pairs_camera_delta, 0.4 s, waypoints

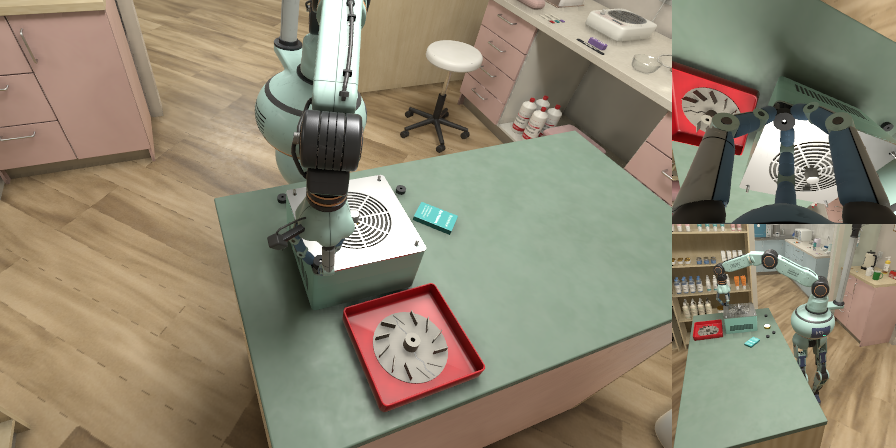R -25 63 697, -8 67 74, -19 -74 65, 20, tips 0 -18 146, 17 7 147, -12 12 146. Base. Camera 1560, 7 -67 -74

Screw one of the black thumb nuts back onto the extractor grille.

position x=+0 y=+0 z=-1 rotation rx=+0.0 ry=+0.2 rz=+0.1 grip=+14 thumb thumb_x=+0 thumb_y=-9 thumb_z=+0 index index_x=+7 index_y=+5 index_z=-1 middle middle_x=-9 middle_y=+2 middle_z=+0 | base forward=+0 left=+0 turn_left=+0.0
